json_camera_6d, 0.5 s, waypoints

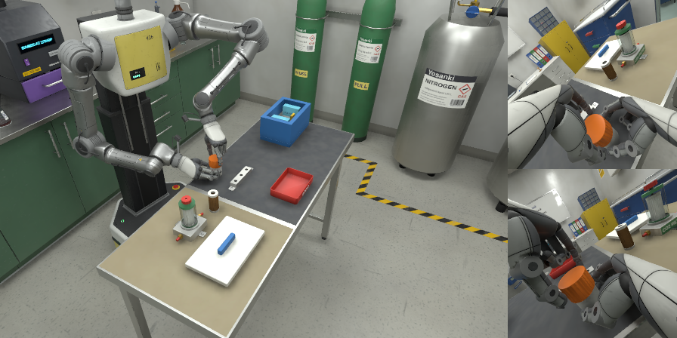R -166 3 1506, 82 11 57, 43 55 -72, 41, tips 14 20 134, 26 77 136, 7 77 135, -11 47 60. L -162 -45 1473, -2 80 60, -58 -50 65, 45, tips 12 -8 134, 16 -91 136, 7 -47 77, -11 -44 68. Base. Camera 937, 0 -80 -60
{"right": {"position": [-0.166, 0.003, 1.506], "rotation": [0.388, -0.830, -0.402, 0.426, 0.548, -0.720], "gripper": 0.041, "thumb": [0.014, 0.020, 0.134], "index": [0.026, 0.077, 0.136], "middle": [0.007, 0.077, 0.135], "ring": [-0.011, 0.047, 0.060]}, "left": {"position": [-0.162, -0.045, 1.473], "rotation": [-0.815, 0.337, -0.470, -0.579, -0.499, 0.645], "gripper": 0.045, "thumb": [0.012, -0.008, 0.134], "index": [0.016, -0.091, 0.136], "middle": [0.007, -0.047, 0.077], "ring": [-0.011, -0.044, 0.068]}, "base": [0.000, 0.000, 0.000]}

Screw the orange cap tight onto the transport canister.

{"right": {"position": [-0.166, 0.003, 1.505], "rotation": [0.385, -0.830, -0.403, 0.421, 0.547, -0.723], "gripper": 0.026, "thumb": [0.015, 0.058, 0.122], "index": [0.024, 0.059, 0.131], "middle": [0.006, 0.059, 0.129], "ring": [-0.011, 0.047, 0.060]}, "left": {"position": [-0.162, -0.045, 1.473], "rotation": [0.121, 0.597, -0.793, -0.993, 0.067, -0.102], "gripper": 0.043, "thumb": [0.012, -0.009, 0.134], "index": [0.016, -0.091, 0.136], "middle": [0.007, -0.047, 0.079], "ring": [-0.011, -0.044, 0.070]}, "base": [0.001, -0.001, 0.000]}
